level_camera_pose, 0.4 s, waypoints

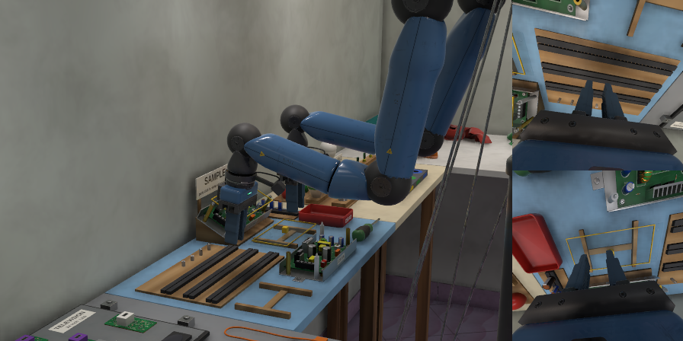R 97 566 1890, 1 100 0, -43 1 -91, 32. L -52 558 1626, -11 99 6, -43 1 -90, 20. Base. Camera 650, 0 24 97, 100 1 0
R524642722501600500457501409032 L487640656489599506457501410020 B500500500

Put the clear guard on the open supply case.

R518649718500600500457500409032 L473639653485599507457500410020
